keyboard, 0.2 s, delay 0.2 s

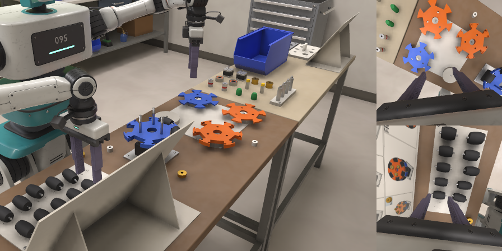R -234 597 794, 0 100 0, -84 0 55, 55. L 43 468 1285, 0 100 0, 6 0 -100, 87. Base. Camera 1520, 3 48 88, 100 -6 0

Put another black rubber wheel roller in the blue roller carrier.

R> f9
